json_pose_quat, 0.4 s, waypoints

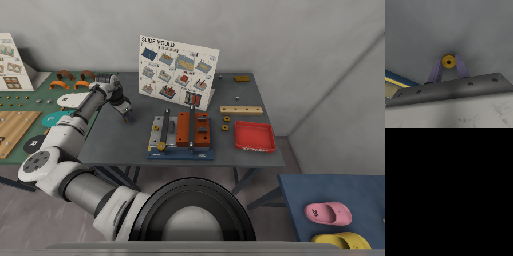R 736 332 4, 0 1 -100, 64 77 1, 31. Base. Head 0 54. Camera 243 0 608, 58 0 -81, 0 -100 0
{"arm": {"position": [0.736, 0.332, 0.004], "rotation": [0.001, -0.341, -0.940, -0.006], "gripper": 0.031}, "base": [0.000, 0.000, 0.000], "head": [0.001, 0.949]}

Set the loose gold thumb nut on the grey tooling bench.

{"arm": {"position": [0.737, 0.332, -0.001], "rotation": [0.000, -0.342, -0.940, -0.005], "gripper": 0.045}, "head": [-0.001, 0.948]}
